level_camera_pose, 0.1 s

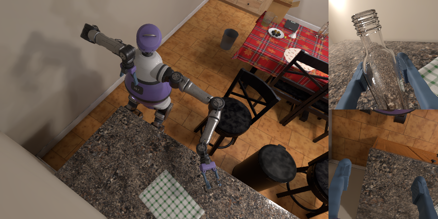R -122 948 819, 0 100 0, 84 0 -54, 100. L 396 1107 227, 23 1 -97, -97 0 -23, 46. Camera 1249, 9 84 54, 99 -11 0
R470737455500600500584500446100 L599777307523501403403500477046

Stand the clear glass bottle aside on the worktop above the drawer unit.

L599779307523501403403500477036
